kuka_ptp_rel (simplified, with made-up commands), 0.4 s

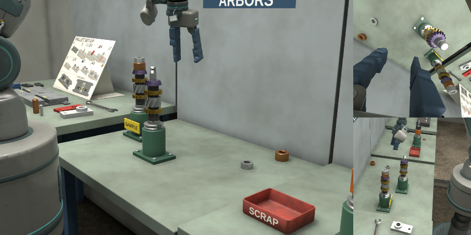R joints -8 22 98 10 52 -33, 587 118 324, 12 16 -98, -58 81 7, 57. Torso joints 193. Base. Camera -21 -1020 473, 45 85 -26, 88 -47 0

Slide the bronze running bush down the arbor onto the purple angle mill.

PTP_REL {A1 5.04, A2 7.90, A3 -2.76, A4 6.75, A5 -11.37, A6 -6.54}
